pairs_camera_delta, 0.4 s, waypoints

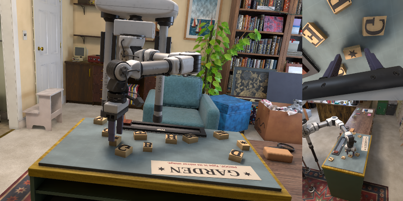R -124 117 862, -8 97 24, -24 22 -95, 61. Base. Camera 1137, 8 -97 -25

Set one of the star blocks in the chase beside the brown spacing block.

position x=-1 y=+8 z=+2 grip=-20 | base forward=+0 left=+0 turn_left=+0.0
